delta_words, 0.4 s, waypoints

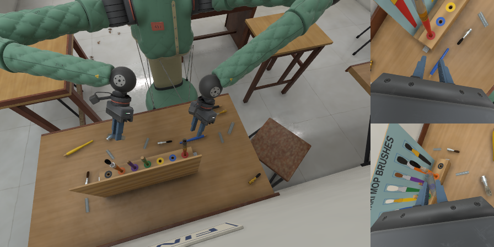R -260 606 258, -22 67 -70, -72 37 58, 18. L 44 691 314, -23 85 -47, -62 25 75, 31. Base. Camera 807, 0 89 45, 100 0 0

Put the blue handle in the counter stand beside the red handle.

R left 8 up 41 near 55 tipnear 11 ccw 12 tipleft 21 close 2 L right 18 down 40 away 12 tipaway 18 cw 15 tipright 9
